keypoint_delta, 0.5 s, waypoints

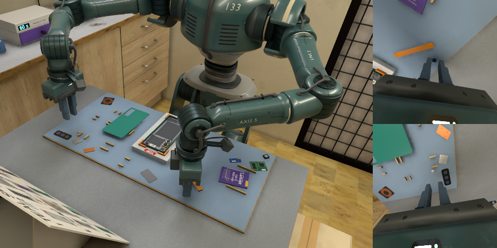R -307 545 724, 0 100 0, -47 0 -88, 18. L 45 583 493, 0 100 0, 1 0 -100, 18. Base. Camera 616, 5 61 79, 100 -8 0

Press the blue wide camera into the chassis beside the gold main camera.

L499509503500500497501501497
